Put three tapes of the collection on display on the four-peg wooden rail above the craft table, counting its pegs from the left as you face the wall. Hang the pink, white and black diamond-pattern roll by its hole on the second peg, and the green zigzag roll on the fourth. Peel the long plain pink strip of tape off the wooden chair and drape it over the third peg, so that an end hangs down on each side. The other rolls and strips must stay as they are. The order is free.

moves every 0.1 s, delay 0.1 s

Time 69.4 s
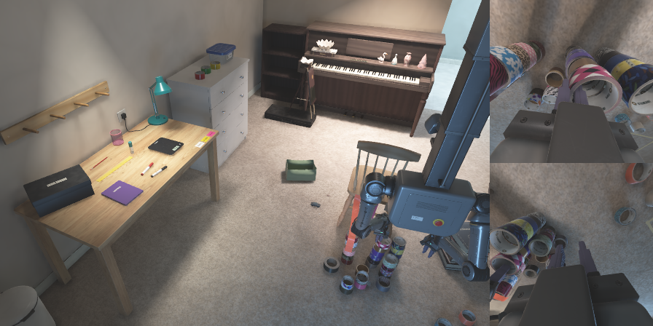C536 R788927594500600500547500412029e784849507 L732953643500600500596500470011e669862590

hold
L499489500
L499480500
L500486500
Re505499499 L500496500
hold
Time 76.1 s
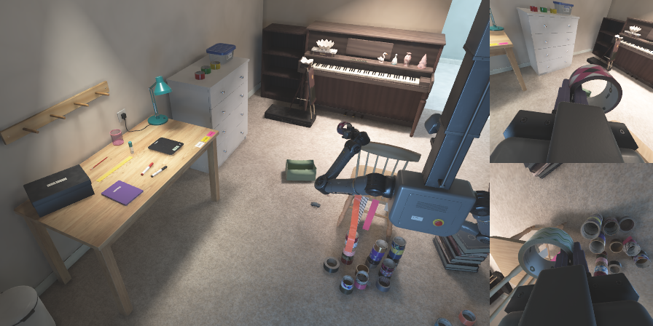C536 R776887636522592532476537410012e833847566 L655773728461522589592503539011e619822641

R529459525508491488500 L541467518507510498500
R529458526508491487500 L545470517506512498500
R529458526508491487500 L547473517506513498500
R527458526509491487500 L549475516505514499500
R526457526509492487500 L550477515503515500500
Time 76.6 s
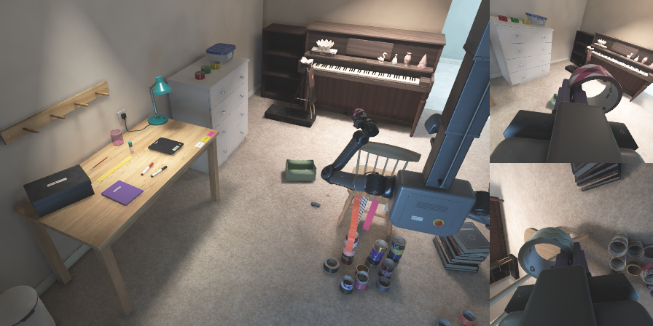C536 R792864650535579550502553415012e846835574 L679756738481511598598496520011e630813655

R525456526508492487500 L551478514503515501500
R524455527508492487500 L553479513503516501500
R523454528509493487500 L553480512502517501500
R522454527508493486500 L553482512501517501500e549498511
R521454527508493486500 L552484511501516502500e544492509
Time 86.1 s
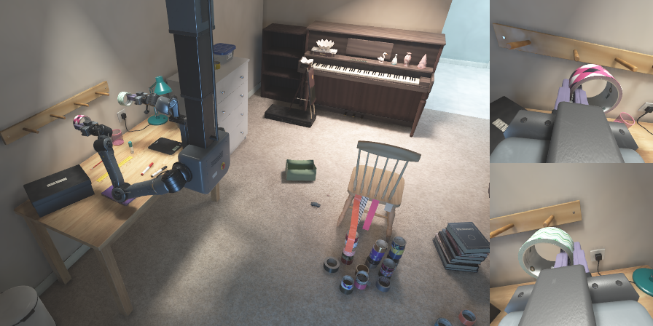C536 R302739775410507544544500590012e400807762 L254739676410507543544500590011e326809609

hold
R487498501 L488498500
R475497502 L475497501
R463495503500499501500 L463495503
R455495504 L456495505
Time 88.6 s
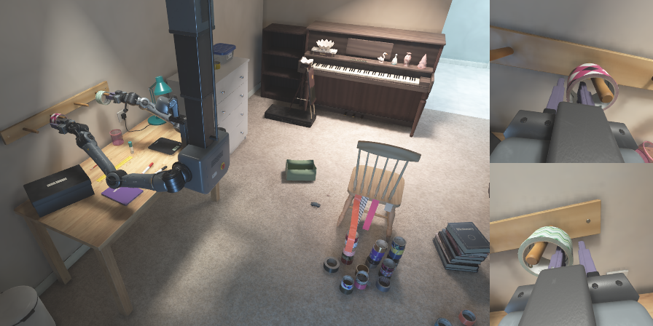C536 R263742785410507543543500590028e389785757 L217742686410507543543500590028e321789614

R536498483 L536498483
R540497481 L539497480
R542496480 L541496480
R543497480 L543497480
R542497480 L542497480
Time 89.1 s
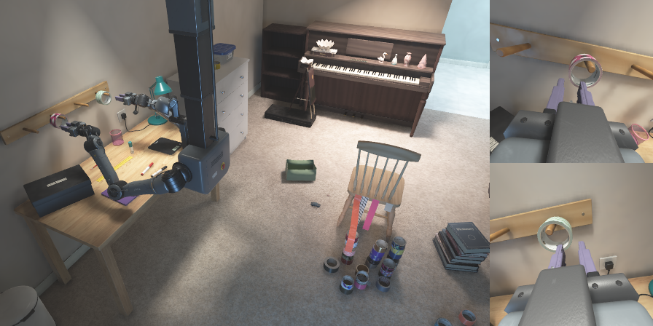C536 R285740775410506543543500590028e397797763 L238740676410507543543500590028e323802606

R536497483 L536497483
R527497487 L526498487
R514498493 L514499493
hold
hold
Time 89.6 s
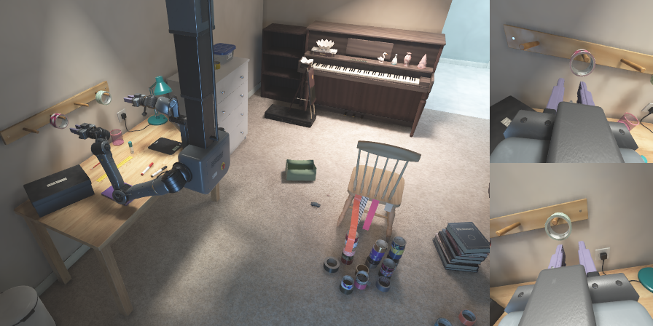C536 R299739768410507543543500590028e399807761 L252739669410507543543500590028e327811608

hold
hold
hold
L500499501
hold
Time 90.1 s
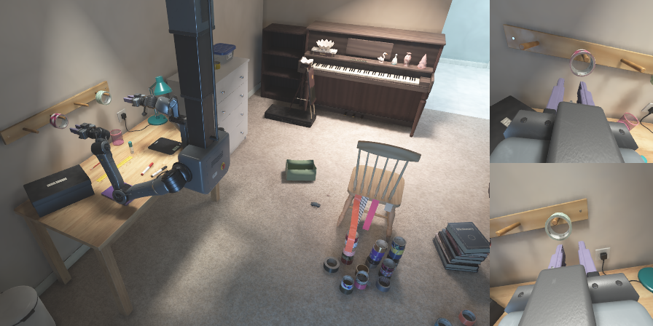C536 R299739768410507543543500590028e399807761 L252739669410507543543500590028e327811608

hold
L501500500
hold
hold
B499500500
B496499500
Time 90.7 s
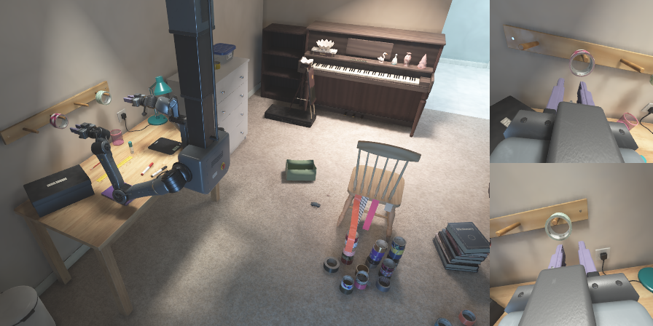C536 R299739768410507543543500590028e399807761 L252739669410507543543500590028e326811608

B493499500
B489499500
R501501500 B485498500
B481498501
B477498501
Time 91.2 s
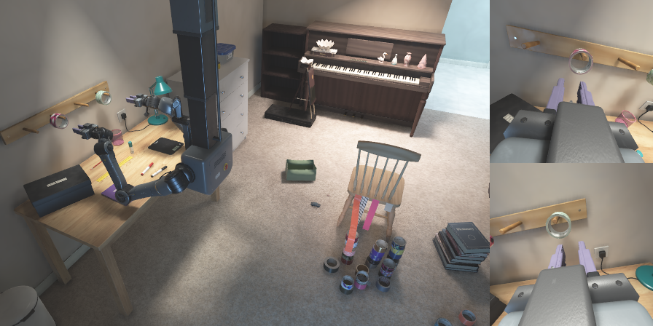C536 R304739767410507543543500590028e404807760 L258739667410507543543500590028e331811607

B474497500
B471496500
B467496501
B463496501
B460495501
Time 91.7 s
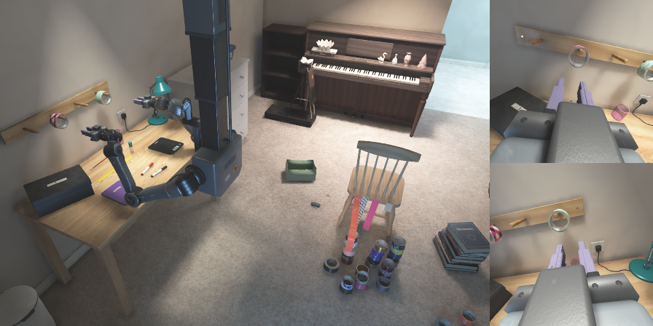C536 R319739761410507543543500590028e418807754 L273739662410507542543500590028e345811602

B457495501
B454495501
B452494501
B449494501
B446494501
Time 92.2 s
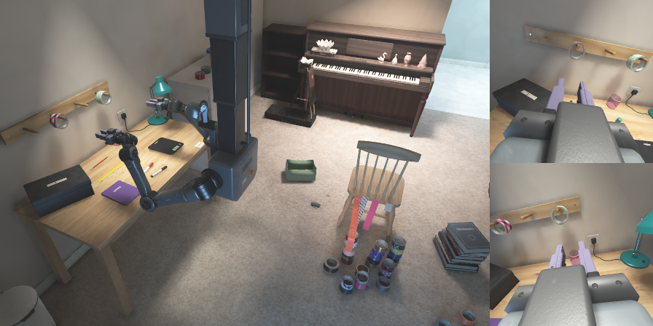C536 R343739752410507542543500590028e440807746 L297739652410507542542500591028e369811593

B443494501
B441493501
B438492501
B436492501
B435493501
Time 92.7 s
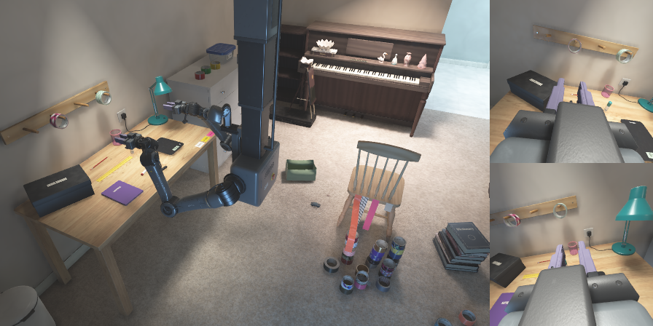C536 R374739741410507542542500591028e471807736 L328739641409507542542500591028e399811582

B433493502
B432492502
B430491501
B429491501
B428492502
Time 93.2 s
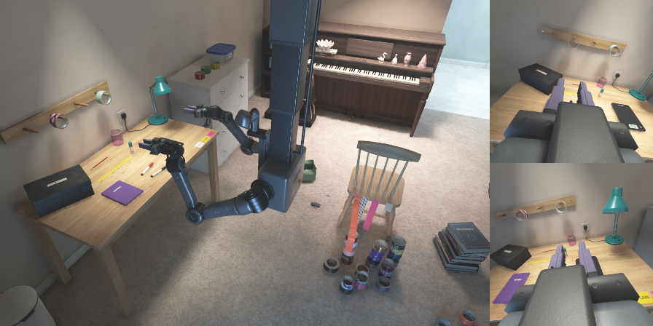C536 R409739728409507542542500591028e506807723 L364739628409507541541500591028e435811570

B427492502
B427492501
B426491501
B426491502
B426491502
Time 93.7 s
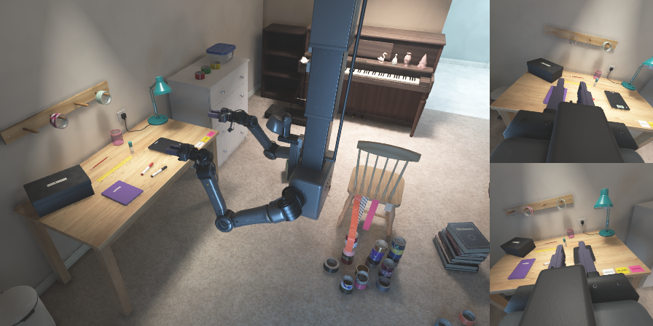C536 R448739714409507541541500591028e544807710 L403739614409507541541500591028e475811556

B426491501
B427492501
B427492502
B428491502
B429491501
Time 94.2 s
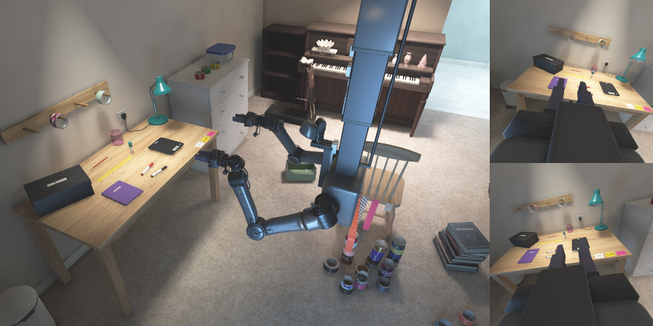C536 R490739699409507540541500591028e590807695 L446739599409507540540500592028e522811540

B430492501
B431492501
B432492502
B434493502
B436493501
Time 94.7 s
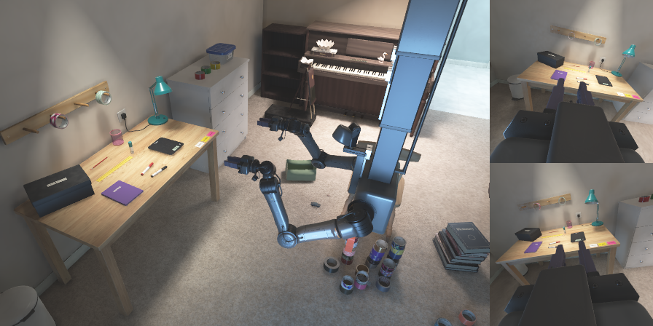C536 R522739688409507540540500592028e619807685 L479739587408507540540500592028e552811531

B439493501
B441493501
B443493501
B445493501
B448494501
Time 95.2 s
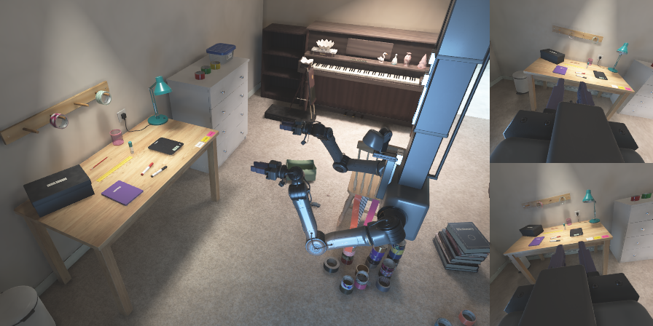C536 R554739678408507540540500592028e651807675 L511739577408507539539500592028e584811520

B451494501
B454495501
B457495501
L499500500 B460495501
B463496501
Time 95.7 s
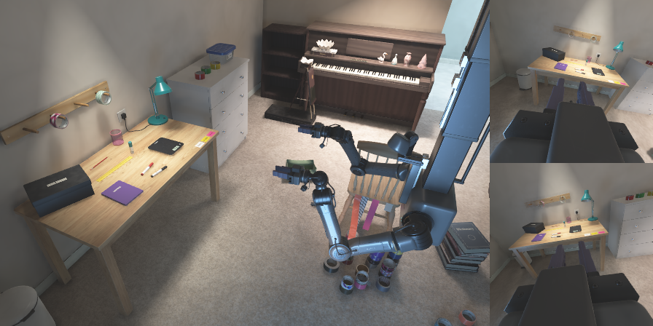C536 R581739669408507539539500592028e681807666 L538739568408507539539500592028e615811510

B467496501
B471497500
B474497500
B477497500
B481498501
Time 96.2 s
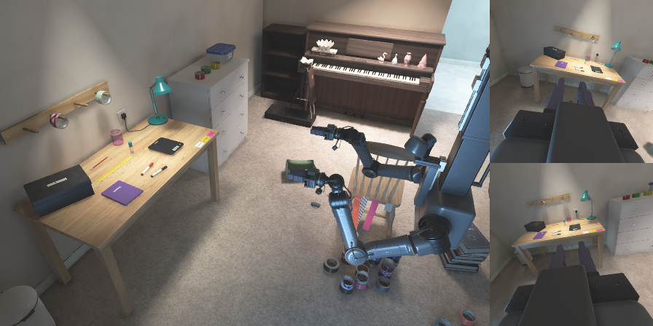C536 R595739664408507539539500592028e693807662 L552739563408507539539500592028e628811506

B484498501
B488499500
B492499500
hold
hold
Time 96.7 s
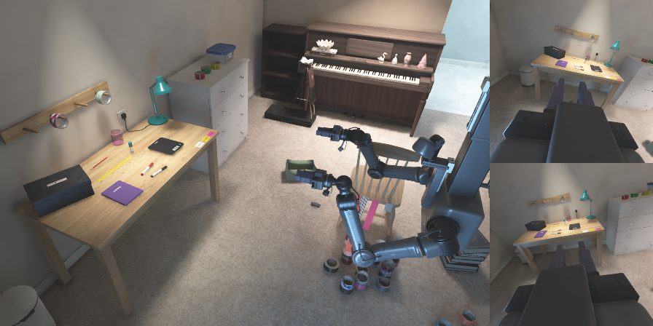C536 R601739662408507539539500592028e701807659 L559739561408507539539500592028e635811503

hold
hold
hold
hold
R507509502
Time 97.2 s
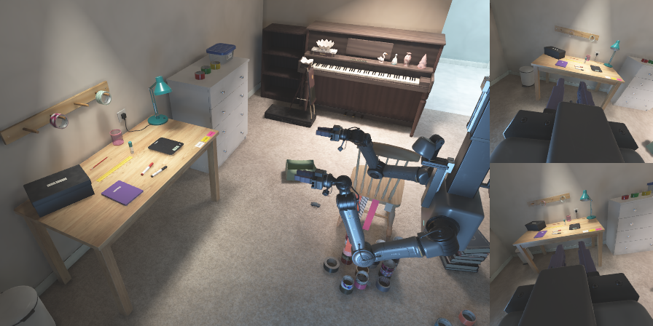C536 R601739662408507539539500592028e701807659 L558739561408507539539500592028e635811503

R515519505
R523531507
R530538509
R532542510
R532542510
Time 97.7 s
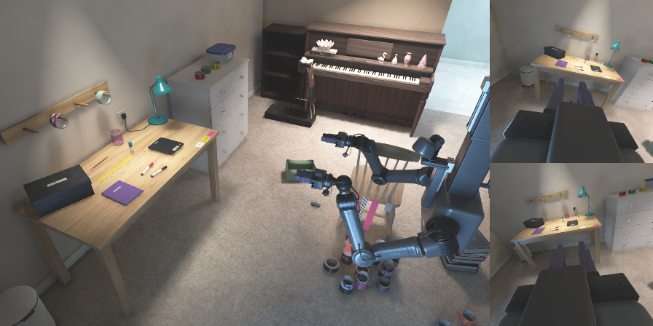C536 R612754666408507539539500592028e710820660 L559739561408507539539500592028e635811503

R532542510499500499500
R532542509e546529502
R531543509499501499500
R531542510499501499500
R531543509499501499500
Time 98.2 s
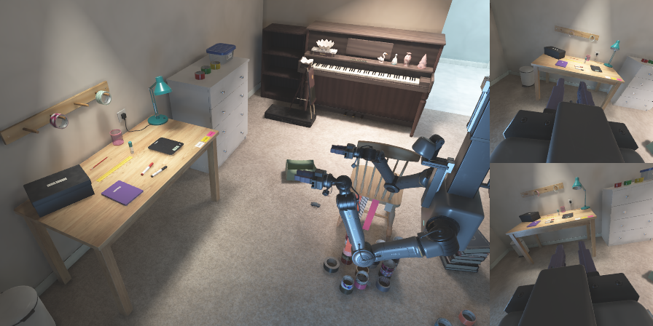C536 R630778671408508539540501592028e736837662 L558739561408507539539500592028e635811503

R531543509499502499532
R531543509499503499500
R531542508498503499500
R531542508498504498500
R530542509499505498500
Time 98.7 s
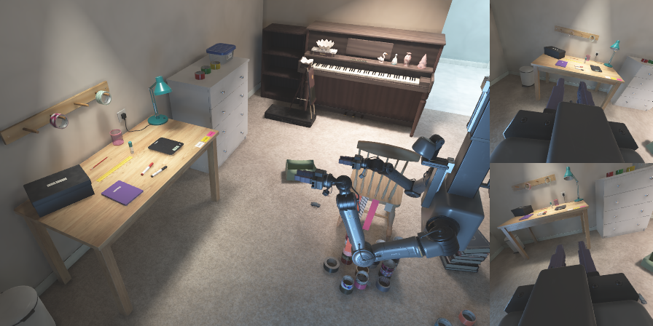C536 R647801676410511543543503590032e769845658 L559739561408507539539500592028e635811503

R530543508498506498500
R531543508498507498500
R531543508498508499500
R531543508498509499500
R532543507498510498500
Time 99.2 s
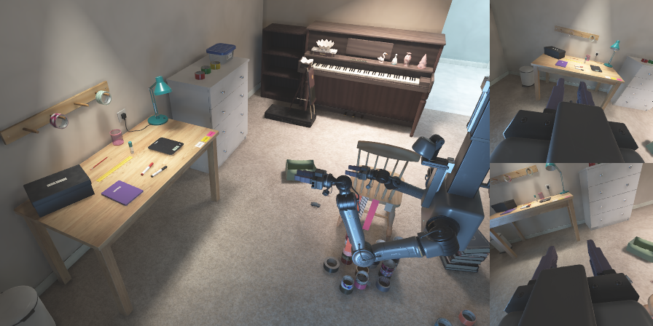C536 R665825680417516553554504584060e792849641 L559739561408507539539500592028e635811503

R532543507498510498500
R532543507498509498500
R532542507498509498500
R533542507498510498500
R533543506498510498500e515494474
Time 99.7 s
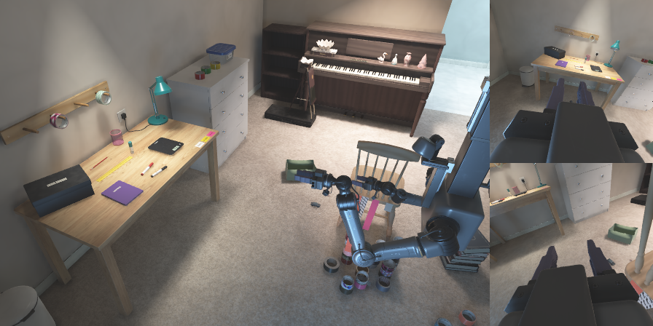C536 R683848684428521566568505573060e805849620 L559739561408507539539500592028e635811503

R533544506499509498500
R533544507499509498500
R534544507498510498500
R534543506498509498500
R534543506498509499500
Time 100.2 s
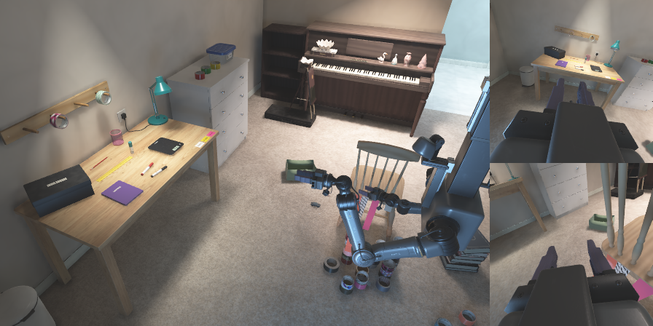C536 R701873687442525577581504559060e812846607 L559739561408507539539500592028e635811503

R534544506498509499500
R534544506498509498500
R534543506498509498500
R534543507499509498500
R534543506499508498500e494504496
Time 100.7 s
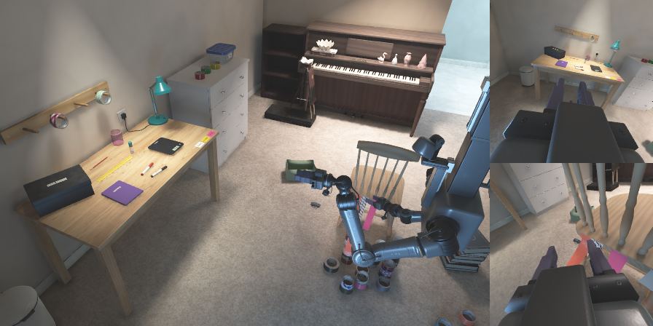C536 R721897691456529585589503545060e812846599 L559739561408507539539500592028e635811503

R534543506498508498500
R534542506498508498500
R534542505498508498500
R532541505499507498500
R526533504499506498500
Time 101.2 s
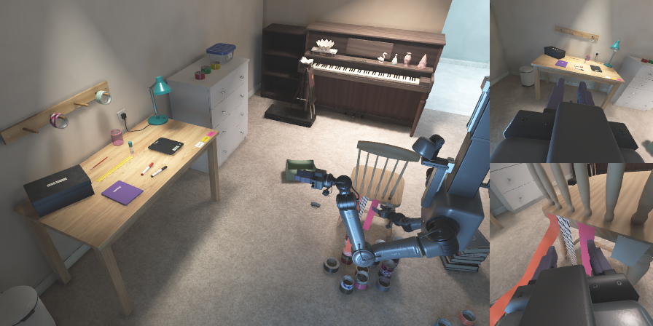C536 R739921694470533590595501531060e807849597 L559739561408507539539500592028e635811503

R519523503499505499500
R510512502
R503504501
hold
hold
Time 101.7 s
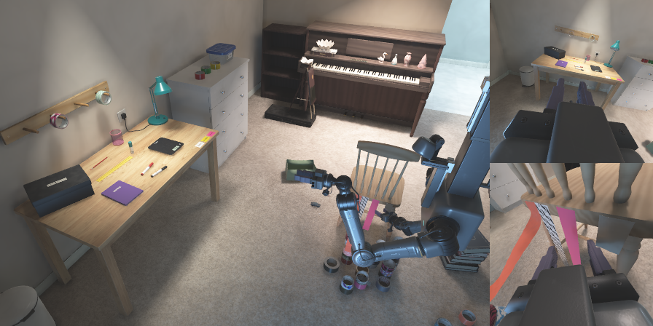C536 R746929695476534591597500526060e802851597 L559739561408507539539500592028e635811503

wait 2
R498510506
R496521513
R493528520500501500500
R492530524
R492525527
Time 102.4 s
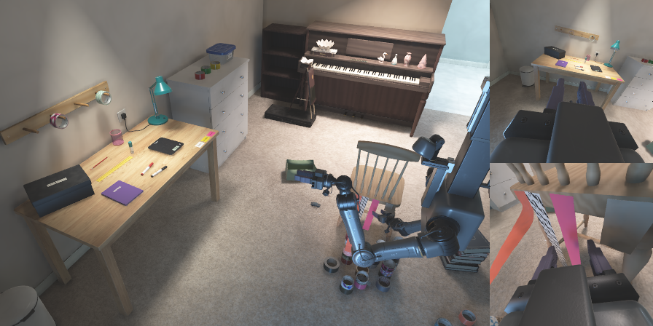C536 R744939702476534591597500525060e795856602 L559739561408507539539500592028e635811503

R494517527
R495511523
R496507517499500499460
R498504509499500499460
R499502503500500500460
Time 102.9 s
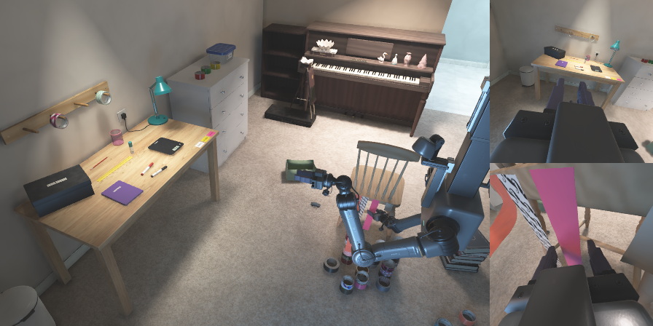C536 R741947714477534591597500525056e781860615 L558739561408507539539500592028e635811503

R500501500500500500460
R500500500500500500460
R500500500500500500473
hold
hold
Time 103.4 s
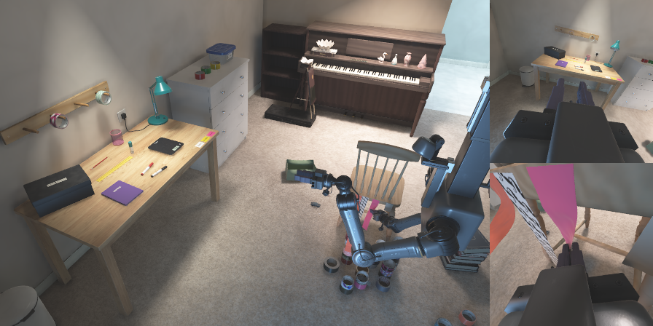C536 R741947714477534591597500525005e781860615 L559739561408507539539500592028e635811503

hold
hold
hold
R498500497496500502500
R496500493491500504500
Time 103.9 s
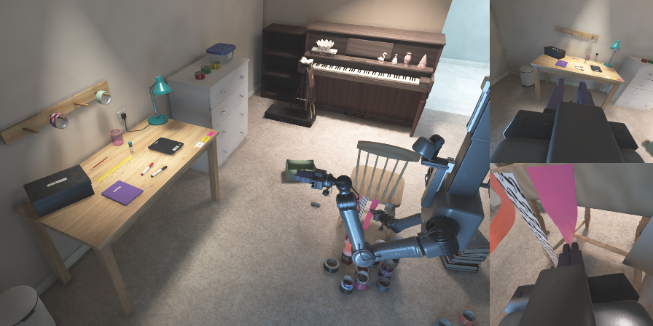C536 R741947714477535591597500525005e781860615 L558739561408507539539500592028e635811503

R496501489488500506500
R495501488486500507500
R494500487484500507500
R493499487484500507500
R493499487484500508500e520492500
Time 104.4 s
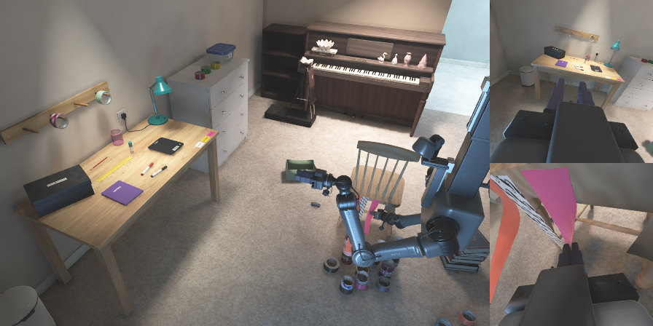C536 R738947708472553580596518522005e791857611 L559739561408507539539500592028e635811503

R493499486484499508500
R492498482484499508500
R490498479485500507500
R488498475486500506500
R486498472488499506500
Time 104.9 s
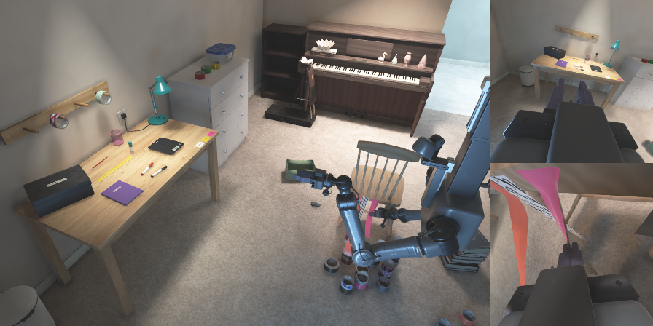C536 R733944698462570561592538513005e802852609 L559739561408507539539500592028e635811503

R486497470492499504500
R487492471
R490477477502500499500
R494461486507500497500
R497453492510500495500e513489480
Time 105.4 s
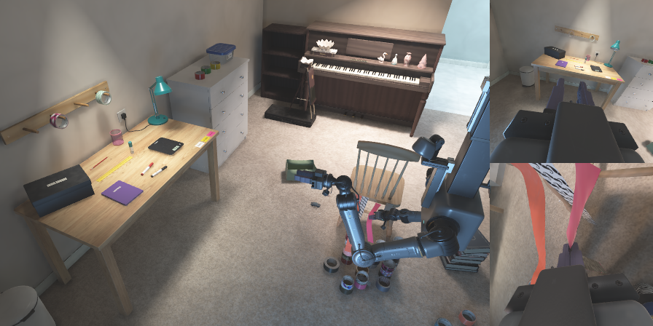C536 R728936685461572557591540512005e804851601 L558739560408507539539500592028e635811503

R498452493511500495500e511490482
R498458493510500496500e507493484
R498468494508501497500e503495487
R498482498505501498500e500498493
Re499500498
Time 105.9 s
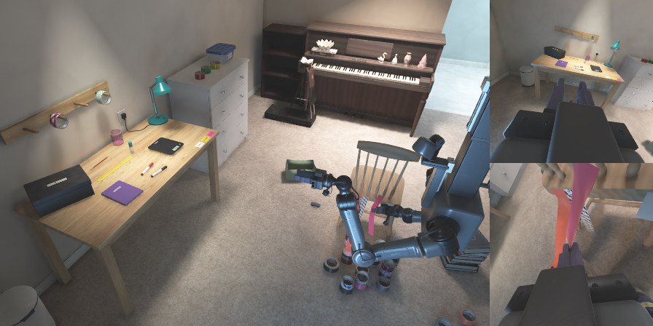C536 R726915681466564569594531518005e810846592 L559739561408507539539500592028e635811503

hold
hold
hold
hold
hold
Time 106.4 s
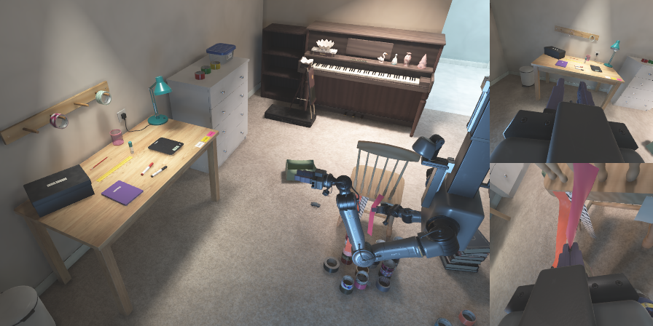C536 R726914682466564569594530518005e809846591 L559739561408507539539500592028e635811503

hold
R500489497499497500500
R498477494498495501500
R496464492497493502500
R494454490497491503500
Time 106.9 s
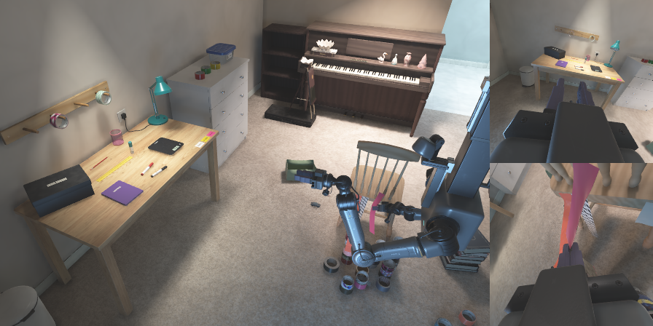C536 R726907680462565566592531522005e813843592 L558739561408507539539500592028e635811503

R490449491497491505500
R485449495497491507500
R479451499498493509500
R473454503499495511500
R467459507500498513500
